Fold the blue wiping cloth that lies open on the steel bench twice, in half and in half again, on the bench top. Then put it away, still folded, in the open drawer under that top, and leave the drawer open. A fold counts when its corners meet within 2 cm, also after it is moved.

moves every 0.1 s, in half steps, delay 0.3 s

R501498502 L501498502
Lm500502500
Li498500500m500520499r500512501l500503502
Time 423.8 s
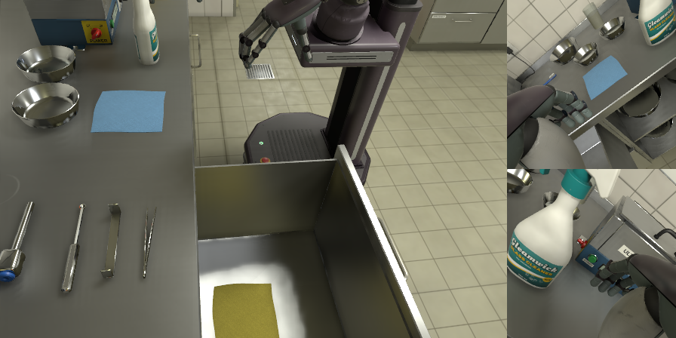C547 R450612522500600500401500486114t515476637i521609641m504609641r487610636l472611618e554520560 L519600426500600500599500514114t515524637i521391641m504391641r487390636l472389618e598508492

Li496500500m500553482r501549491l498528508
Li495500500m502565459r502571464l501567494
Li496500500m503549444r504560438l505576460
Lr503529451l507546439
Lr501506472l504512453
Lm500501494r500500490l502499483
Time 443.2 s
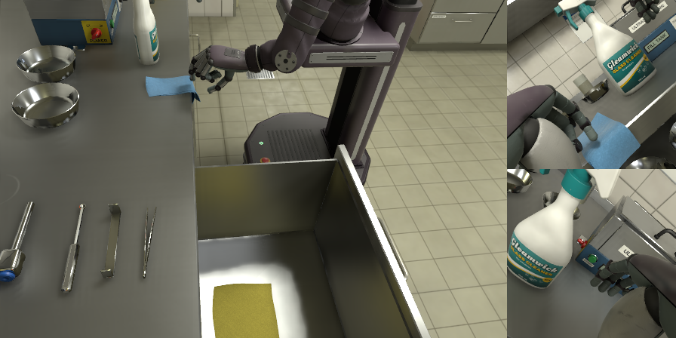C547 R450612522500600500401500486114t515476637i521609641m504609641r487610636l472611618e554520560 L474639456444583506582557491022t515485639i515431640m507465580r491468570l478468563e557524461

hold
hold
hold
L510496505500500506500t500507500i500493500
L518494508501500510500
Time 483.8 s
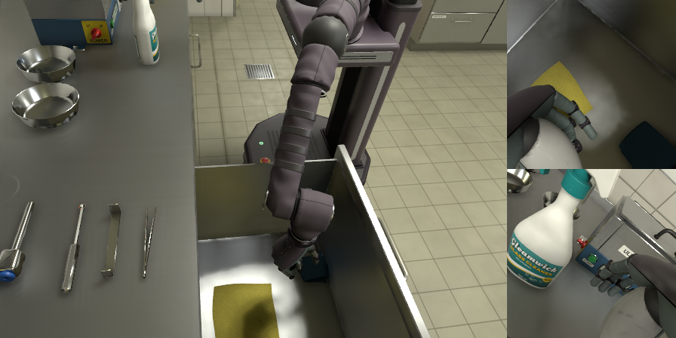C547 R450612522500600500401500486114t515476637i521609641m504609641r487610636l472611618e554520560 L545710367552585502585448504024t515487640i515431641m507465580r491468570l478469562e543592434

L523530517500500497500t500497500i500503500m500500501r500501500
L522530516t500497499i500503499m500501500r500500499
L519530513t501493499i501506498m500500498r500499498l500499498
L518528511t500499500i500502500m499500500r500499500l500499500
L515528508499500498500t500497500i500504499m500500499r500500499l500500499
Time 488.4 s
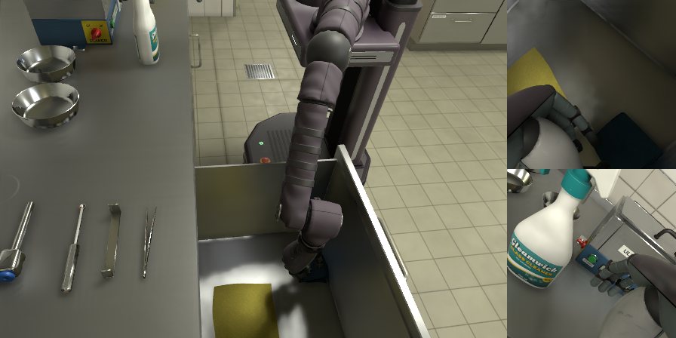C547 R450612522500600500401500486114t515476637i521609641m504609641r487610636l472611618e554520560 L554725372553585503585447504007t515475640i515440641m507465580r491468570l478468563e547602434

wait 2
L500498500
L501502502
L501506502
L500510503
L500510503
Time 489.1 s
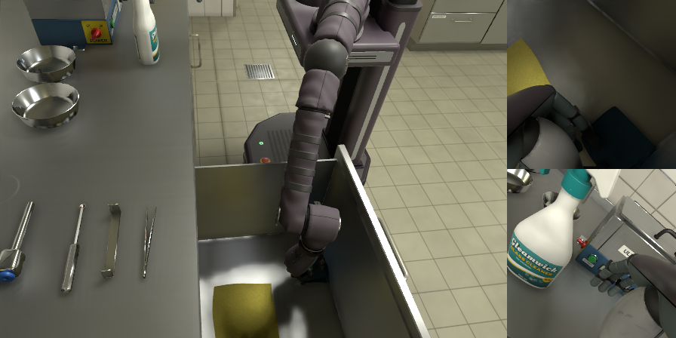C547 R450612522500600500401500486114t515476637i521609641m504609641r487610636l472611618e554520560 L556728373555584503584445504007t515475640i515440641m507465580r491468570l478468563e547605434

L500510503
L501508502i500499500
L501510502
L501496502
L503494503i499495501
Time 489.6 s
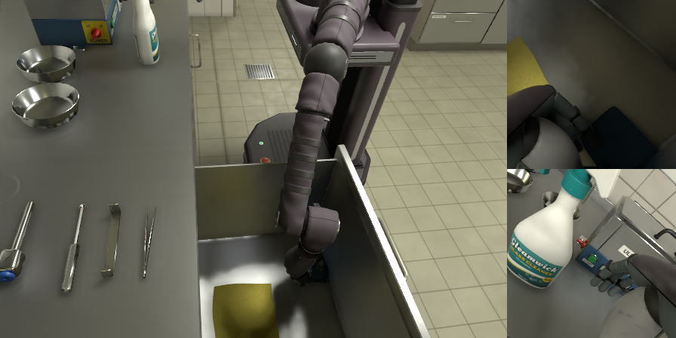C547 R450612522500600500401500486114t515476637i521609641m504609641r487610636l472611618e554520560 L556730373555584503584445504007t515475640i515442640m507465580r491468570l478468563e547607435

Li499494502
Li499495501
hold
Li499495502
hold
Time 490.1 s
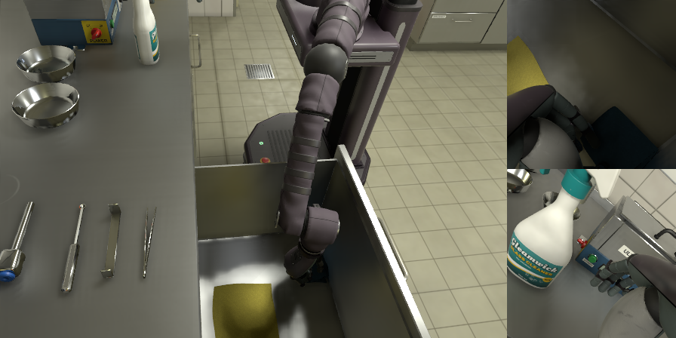C547 R450612522500600500401500486114t515476637i521609641m504609641r487610636l472611618e554520560 L556730373555584503584445504007t515475640i515442640m507465580r491468570l478468563e547608435

L496500501498500501500
L492500499498500504500
L486500496498500507500i499495502
L481500493498500507500i499494502
L475500490499500508500
L472500489499500508500i499494501
L472498489501500510500
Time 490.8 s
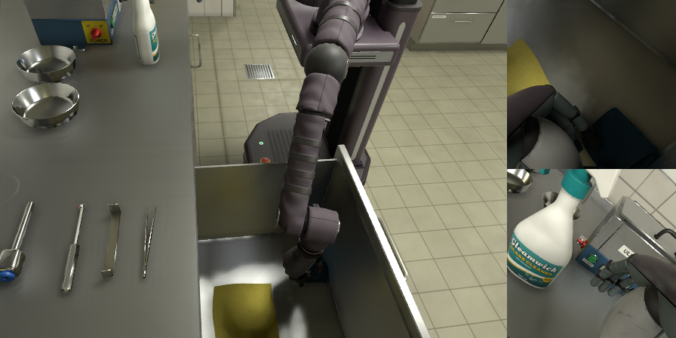C547 R450612522500600500401500486114t515476637i521609641m504609641r487610636l472611618e554520560 L554730372553585502585447505007t515475640i515442640m507465580r491468570l478468563e547607434

L471500491499500511500i499493502
L470500489499500511500
L467498492499500511500
L467498492499500511500i499494501
L469500492498500510500
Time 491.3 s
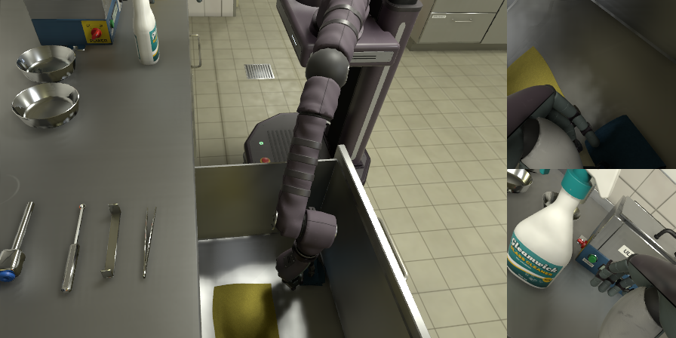C547 R450612522500600500401500486114t515476637i521609641m504609641r487610636l472611618e554520560 L548731369547588502588453504007t515475640i515441641m507465580r491468570l478468563e549611435

L476500494499500508500
L483496496
L490488501
L494480502500500503500
L498466501i500497501
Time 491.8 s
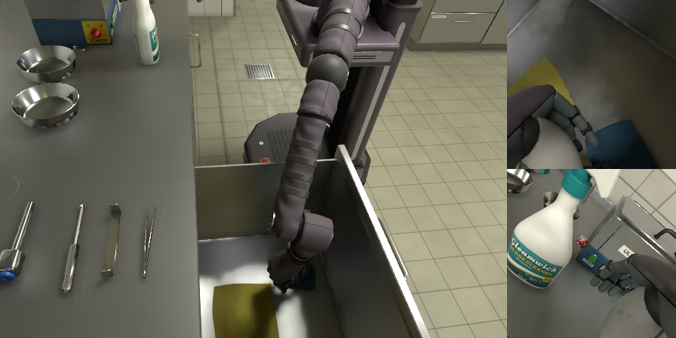C547 R450612522500600500401500486114t515476637i521609641m504609641r487610636l472611618e554520560 L541731367541591502591459505008t515475640i515440640m507465580r491468570l478468563e549614436

L501454502i501502500
L505444503499500498500i501505499
L507436508500500497500
L511428509500500494500i500503499
L513430509502500493500
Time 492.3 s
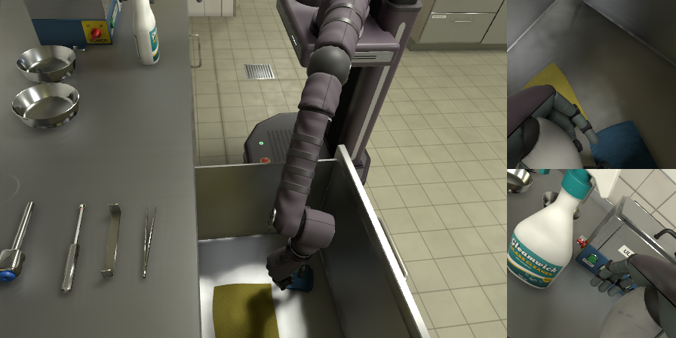C547 R450612522500600500401500486114t515476637i521609641m504609641r487610636l472611618e554520560 L540726367540592502592460505010t515476640i515436642m507465580r491468570l478468563e549609434

L511450506500500494500
hold
hold
hold
hold
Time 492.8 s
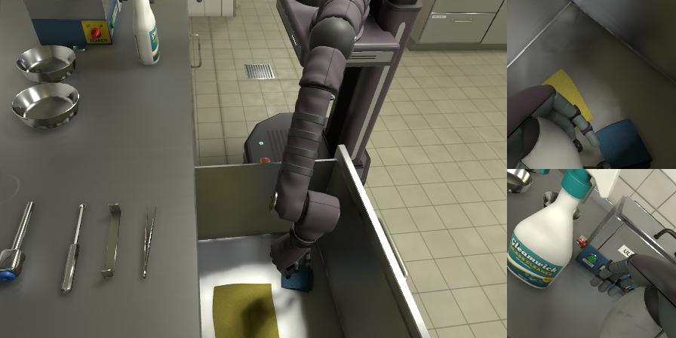C547 R450612522500600500401500486114t515476637i521609641m504609641r487610636l472611618e554520560 L542713368543590502590457504008t515476640i515440641m507465580r491468570l478468563e547592433

L493508504500500503500t500509500i500492500
L485518505500500506500t500510500i500491500
L481528506499500508500
L483530504499502508500
L484532503499502508500
L485532505
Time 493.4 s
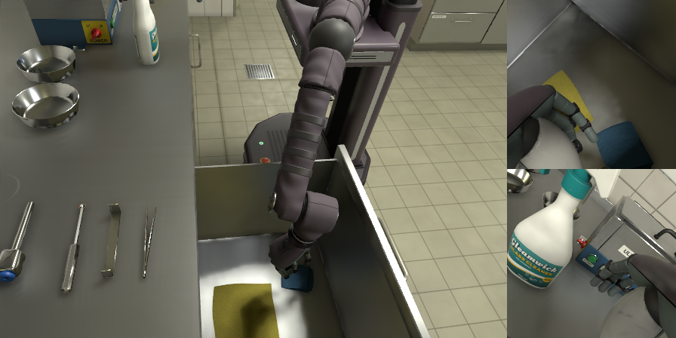C547 R450612522500600500401500486114t515476637i521609641m504609641r487610636l472611618e554520560 L541715368542591502591458504020t515484640i515432641m507465580r491468570l478468563e547593433

L488532505498500504500
L493532504
L497534503
L498538504
L500536503
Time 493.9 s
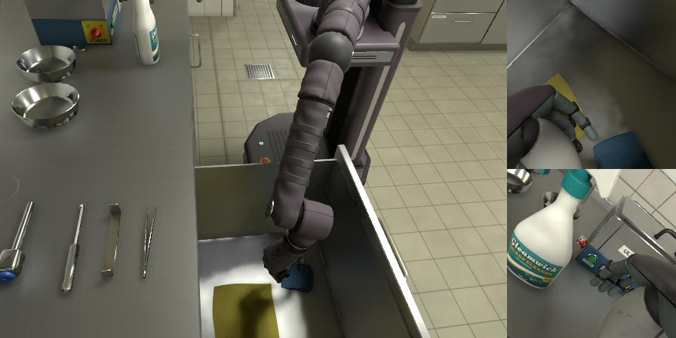C547 R450612522500600500401500486114t515476637i521609641m504609641r487610636l472611618e554520560 L537722369538593501592462504022t515485640i515431641m507465580r491468570l478468563e548600433

L500530503
L501518502500500500500
L504508502
L513502502500500497500
L521498503500500494500
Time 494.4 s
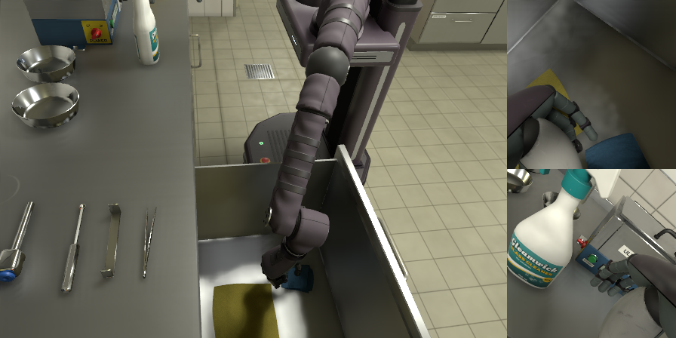C547 R450612522500600500401500486114t515476637i521609641m504609641r487610636l472611618e554520560 L537730369538593501593462504022t515485640i515431641m507465580r491468570l478468563e548609435

L525496505501500492500
L525496505499500490500
L527496503501500489500i500499500
L527496503500500487500
L527496503500500487500
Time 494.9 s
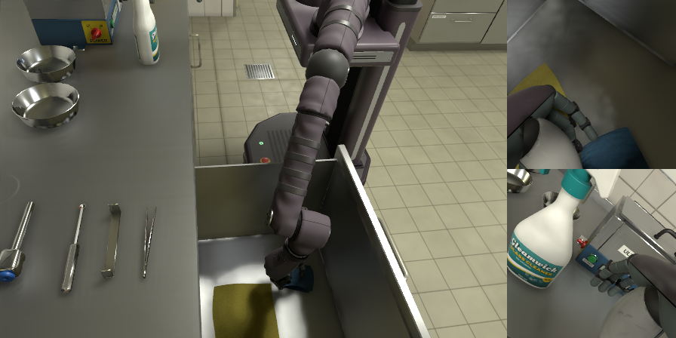C547 R450612522500600500401500486114t515476637i521609641m504609641r487610636l472611618e554520560 L540731369541591502591459504022t515485640i515431640m507465580r491468570l478468563e549611435

L527496503500500487500
L527496503499500490500
L524498506502500493500
L522496504500500494500
L520498504
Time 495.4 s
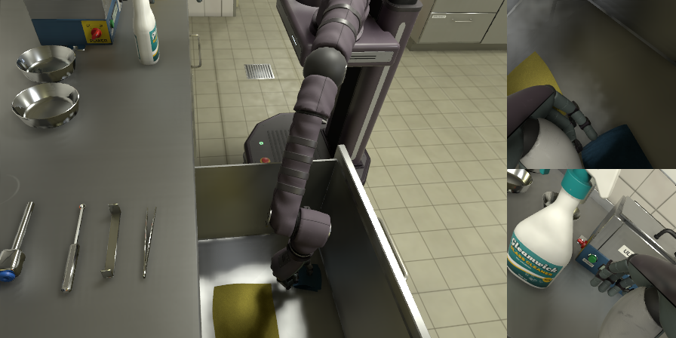C547 R450612522500600500401500486114t515476637i521609641m504609641r487610636l472611618e554520560 L547730370549587502587451504023t515486640i515430640m507465580r491468570l478468563e547610435

L520496504i500501501
L518498503500500497500
L518498503
L515498503
hold
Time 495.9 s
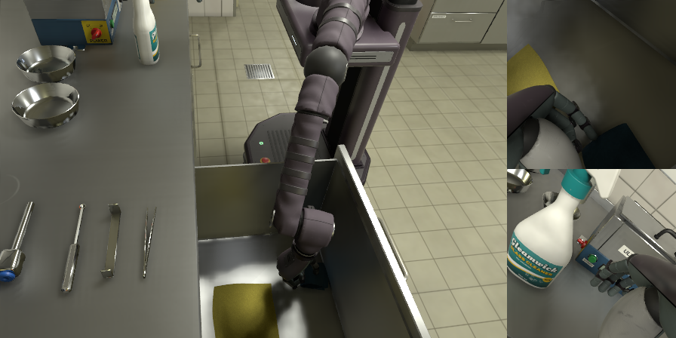C547 R450612522500600500401500486114t515476637i521609641m504609641r487610636l472611618e554520560 L550730370552586502586448504023t515486640i515430641m507465580r491468570l478468563e548609435

hold
Li500500499
hold
Li500499499
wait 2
L498496501
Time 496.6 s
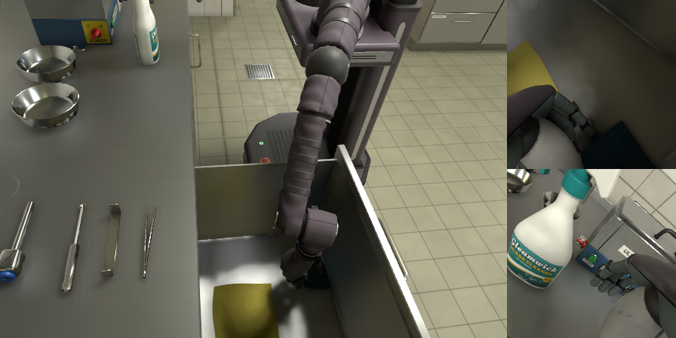C547 R450612522500600500401500486114t515476637i521609641m504609641r487610636l472611618e554520560 L553730370552585502585447504023t515486640i515430640m507465580r491468570l478468563e548609434

L496492501
L490480501
L489468499
L485450492
L483436483
L482428473
L488428468e494480500
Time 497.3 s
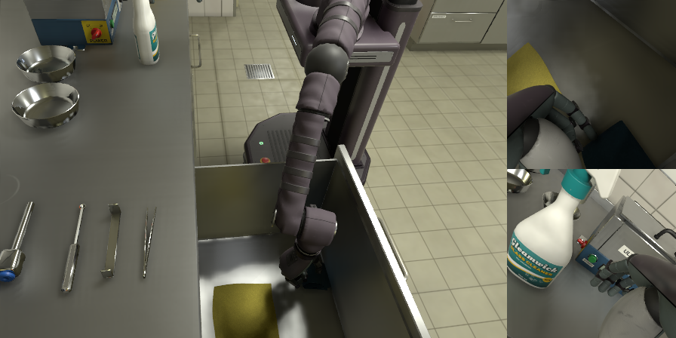C547 R450612522500600500401500486114t515476637i521609641m504609641r487610636l472611618e554520560 L551728370552585502585447504023t515486640i515430640m507465580r491468570l478468563e547607434

L492440470
L494454478
L497472487
L499486496
hold
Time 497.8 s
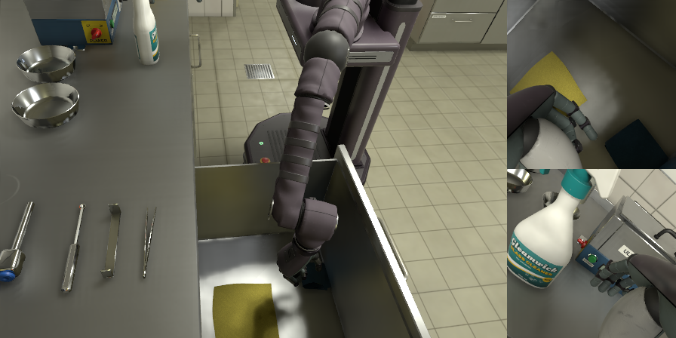C547 R450612522500600500401500486114t515476637i521609641m504609641r487610636l472611618e554520560 L548715364552585502585447504023t515486640i515430640m507465580r491468570l478468563e546600434

hold
hold
L501504504497502497500t500495500i500504501
L501512507495504494500
L501518510492506491500t500495500i500504500
L501520510492506491500t500496500i500506500
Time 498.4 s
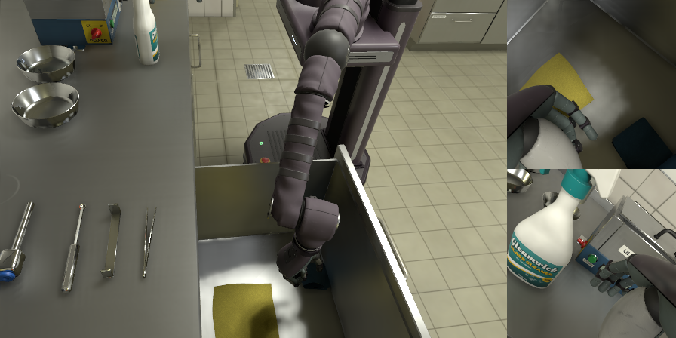C547 R450612522500600500401500486114t515476637i521609641m504609641r487610636l472611618e554520560 L548711363553585502585447504023t515486640i515430640m507465580r491468570l478468563e546599434

L504520510492504491500t500496500i500506500
L502522511493504492500t500496500i500505500
L504522510495504491500t500496500i500506500
L504524510495504491500t500496500i500506500
L504522507495504494500t500495500i500506500
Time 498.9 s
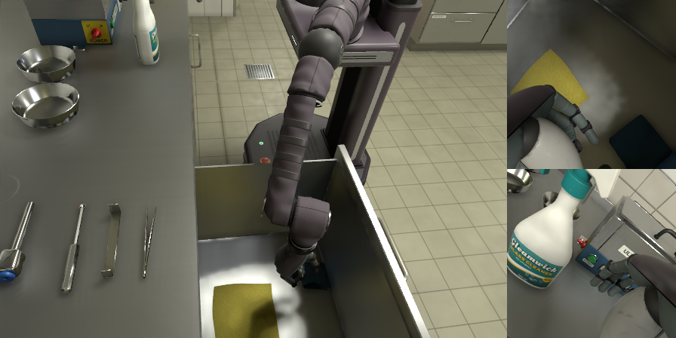C547 R450612522500600500401500486114t515476637i521609641m504609641r487610636l472611618e554520560 L548716364558582496582443504011t515478640i515438641m507465580r491468570l478468563e542600435

L505522506495504494500t500495500i500506500
L508522506t500495500i500506500
L507524508497502497500t500495500i500506500
L508522503t500495500i500506500
L508522503499500498500t500495499i500505499
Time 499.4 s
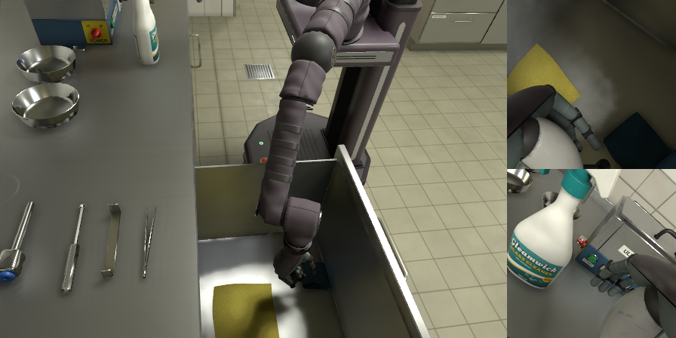C547 R450612522500600500401500486114t515476637i521609641m504609641r487610636l472611618e554520560 L549720365561579492579439504002t515472640i515446641m507465580r491468570l478468563e539602437

L511524504499500498500t500495500
L510526505t500499500i500502499
L510526505t500496499i501506498m500500499r500499499l500500499
L508524503i501506498m500500496r500499497l500500497
L510516502r500500496
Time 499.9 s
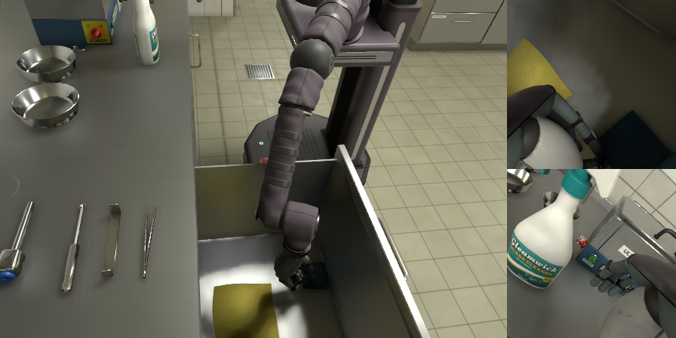C547 R450612522500600500401500486114t515476637i521609641m504609641r487610636l472611618e554520560 L550726366563577491578437504000t516466640i515453641m507465580r491468570l478468563e540607438

L513508502t500492497i501509496m500500496r500500496l500500497
L515502503t501488496i502512494m500500496r500500496l500499497
L517500504m500500496r500499496l500499497
L520498504i502511495m500500496r500499497l500499497
L522498504m500500496r500499497l500499497
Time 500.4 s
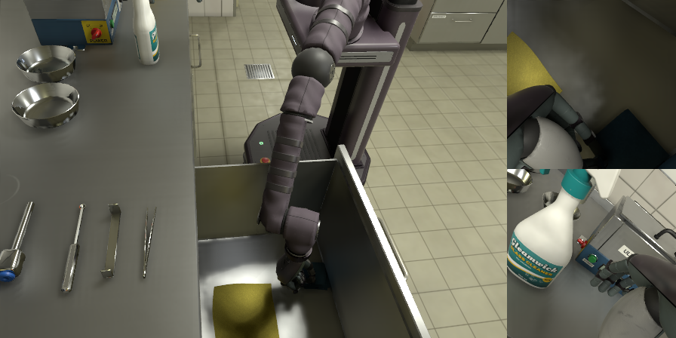C547 R450612522500600500401500486114t515476637i521609641m504609641r487610636l472611618e554520560 L552731366563577491578437504000t515466640i515455641m507465576r491468566l478468559e541612438

L524498503m500500496r500499497l500499497
L524498503m500500496r500499497l500499497
L520498504m500499496r500499497l499499498
Lr500499498
Lm500499498r500498499l499499499
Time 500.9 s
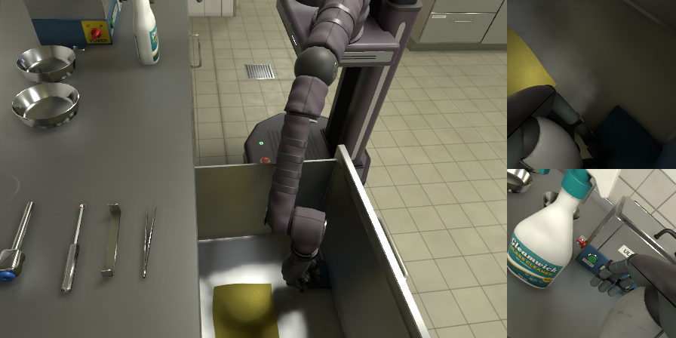C547 R450612522500600500401500486114t515476637i521609641m504609641r487610636l472611618e554520560 L556731366563577490578437504000t515465639i515456640m507464570r491466561l478466554e543611437

Lm500499499
hold
L508500503
L504502502
L498502501
L493502501
L487500500
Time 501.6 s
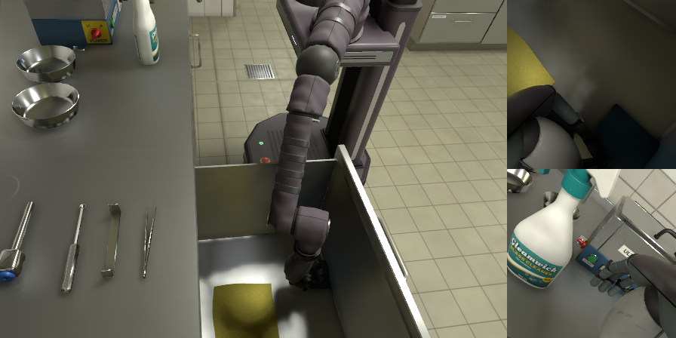C547 R450612522500600500401500486114t515476637i521609641m504609641r487610636l472611618e554520560 L557731366563577490578437504000t515465639i515455640m507462566r491464558l477465552e543610436

L482498500r500500499
L479496500
L477494498
L477492498
L480486499
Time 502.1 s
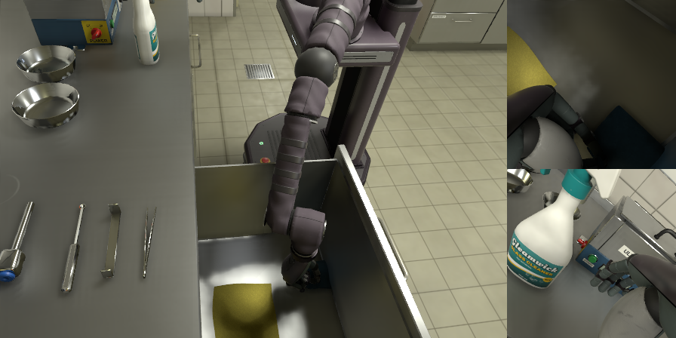C547 R450612522500600500401500486114t515476637i521609641m504609641r487610636l472611618e554520560 L555731366563577491578437504000t515465639i515456640m507462566r491463558l477465552e543612437

L483476499
L489462499
L492450499501500502500
L492438497505496509500t500492498i501507497m500499498r499499499l500499499
L491428489510492515500t500497499i501502499m500500501r500500501l500500501
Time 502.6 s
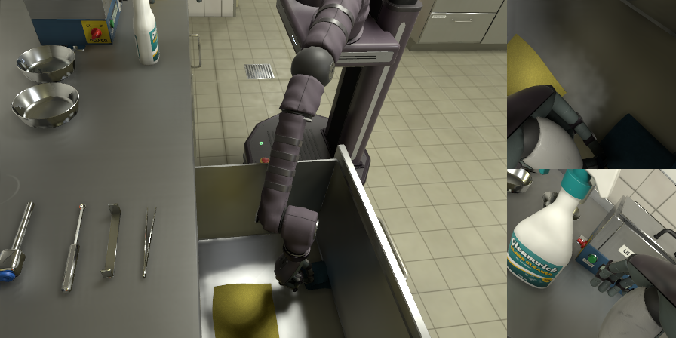C547 R450612522500600500401500486114t515476637i521609641m504609641r487610636l472611618e554520560 L550729365563577491578437504000t515465639i515455641m507462566r491464557l477465552e541612438

L494422484514490519500m500501503r500502503l501501502
L494424484515490521500t500497499m500502505r500502505l501502504
L496446490510492515500m500501504r500502504
Lm500501503r500501503l500501502
Ll500501501
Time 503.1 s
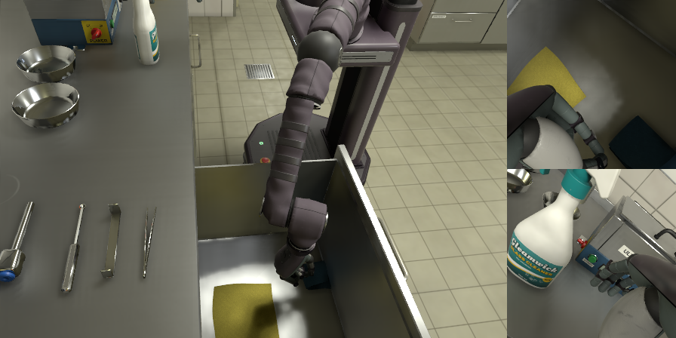C547 R450612522500600500401500486114t515476637i521609641m504609641r487610636l472611618e554520560 L548716364557582497582443503000t515466639i516454641m507463567r491465559l477465553e543601435

L500496503t500498499m500500502
Ll500500501
Lt500497499i500502499
Lt514494499i499489503m499502505r500501502
L501498502t541474490i497446504m498493543r500507518l500503507
Lt554455474i502412490m495443572r497482561l497498537
Lt541441458i508410472m498383550r493420571l487456561
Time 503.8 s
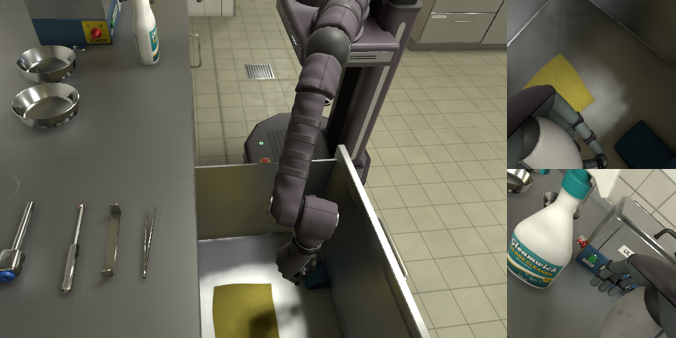C547 R450612522500600500401500486114t515476637i521609641m504609641r487610636l472611618e554520560 L547711363553585502585447504000t516466639i516454641m507464572r491466563l478467557e546598433

Lt505439452i507440466m499381505r491375533l481407541
Lt494460466i509473478r493391486l484402502
Lt488479482i506494495m501478485r499456481l495449486
Lt496497499i505506506m500501501r500492493l500488492
Lt497508510i503517515m500561523r502534519l501508505
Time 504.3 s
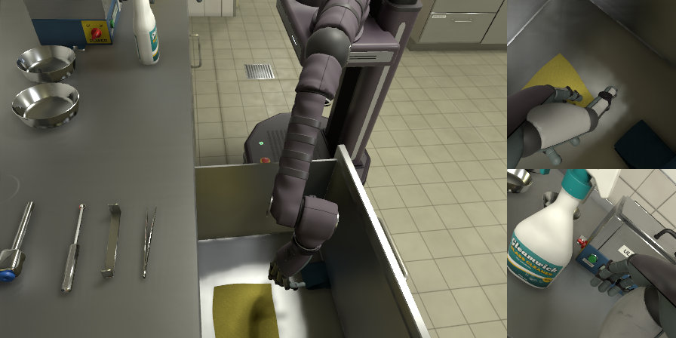C547 R450612522500600500401500486114t515476637i521609641m504609641r487610636l472611618e554520560 L547711363553585502585447504032t574403599i521351621m503360640r484394641l465426620e546598433

Lt491518518i503520516m501619495r506597510l506554514
Lt479523519i503524516m501617444r509621460l516594484
Lt474519512m501566426r507585428l517583448
Lt483510505i500514507r503527435l512541442
Lt492503501i499510504l504505469
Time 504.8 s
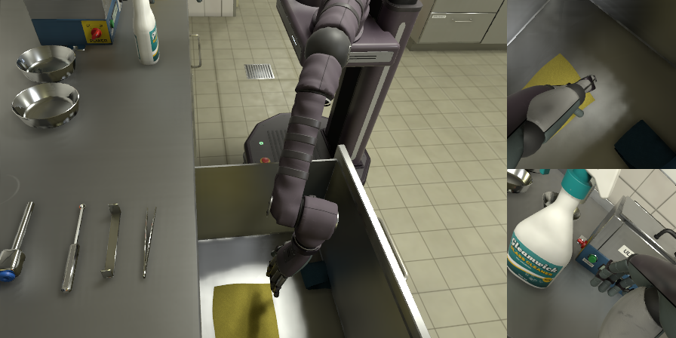C547 R450612522500600500401500486114t515476637i521609641m504609641r487610636l472611618e554520560 L547711363553585502585447504000t560392594i529358627m505404646r485388638l461389614e546598433

Lt499502501i499507503m500499492r500498491l502499493
L503496503502502499500t499502500l500498495
L511486509501506486500
L522476516499512472500t500501500
L525472520499514462500e445486521
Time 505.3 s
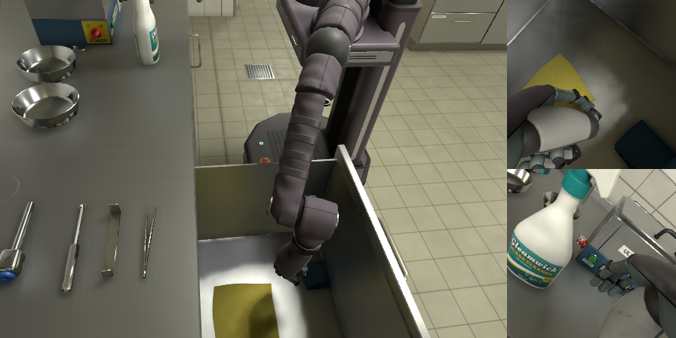C547 R450612522500600500401500486114t515476637i521609641m504609641r487610636l472611618e554520560 L547711363553585502585447504000t535409605i529381640m506469571r491472563l479471561e546598433

L528472521499516459500e443492526
L530478519499514462500e447500527
L531482518498514464500t499500500e454504524
L531486518497512469500e459506520
L530490516496510471500e463510521
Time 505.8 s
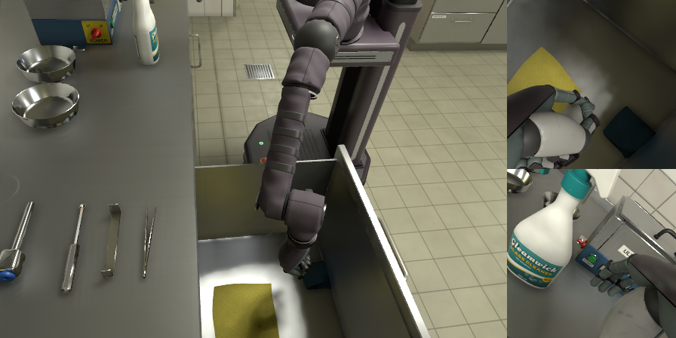C547 R450611522500600500401500486114t515476637i521609641m504609641r487610636l472611618e554520560 L552707365568574497574432498000t535411606i529382640m506469567r491471561l478469557e538595436

L529494515496510477500
L530496514497508481500
L530496511498506486500
L530498511498504489500
L531504508
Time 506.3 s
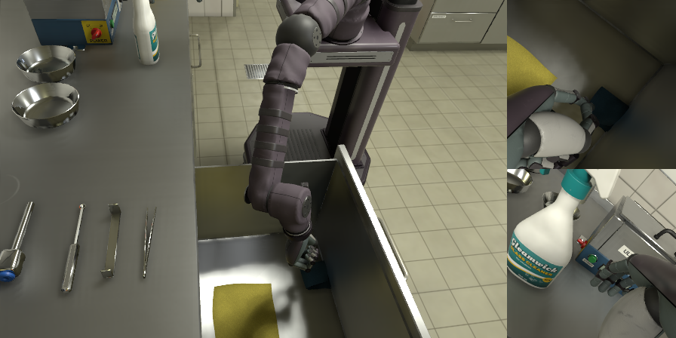C547 R450612522500600500401500486114t515476637i521609641m504609641r487610636l472611618e554520560 L559703368582556489556417493000t534411606i529382640m506469567r491471561l478469557e530595441

L531514508
L528528505
L528540505
L520532504
hold
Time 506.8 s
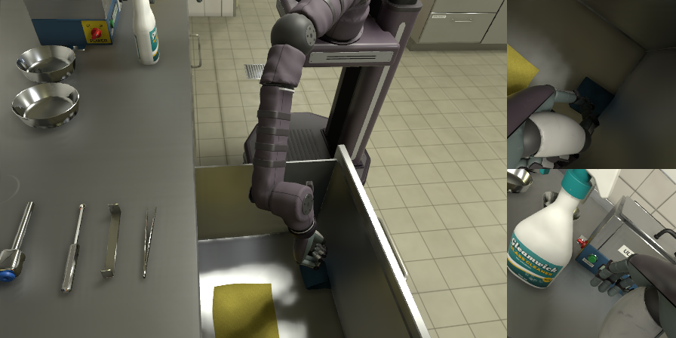C547 R450612522500600500401500486114t515476637i521609641m504609641r487610636l472611618e554520560 L565704369586550486549413493000t534411606i529382640m506469567r491471561l478469557e528596442

L501502502
hold
hold
L501498502
L503502500
